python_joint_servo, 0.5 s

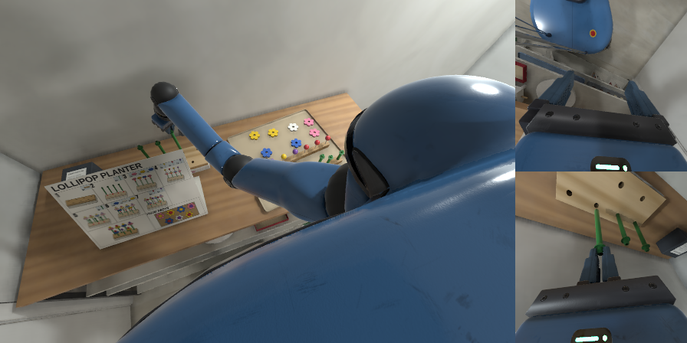R joints -12 41 71 3 -88 -7, 732 -66 217, 40 14 -91, -34 94 0, 11. L joints 0 -52 143 0 -92 0, 138 215 73, 0 0 -100, 0 100 0, 94. Torso joints 715. Base. Camera 85 -38 824, 41 -29 -87, -58 -82 0
right.servo_j([-0.206, 0.724, 1.242, 0.060, -1.534, -0.129])
right.gripper.move(0.011)
left.servo_j([-0.008, -0.900, 2.500, 0.001, -1.601, 0.006])
left.gripper.move(0.094)
torso.move(0.715)
base.move(0.000, 0.000, 0.000)

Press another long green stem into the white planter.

right.servo_j([-0.205, 0.713, 1.231, 0.061, -1.512, -0.129])
right.gripper.move(0.000)
left.servo_j([-0.009, -0.900, 2.500, 0.001, -1.601, 0.008])
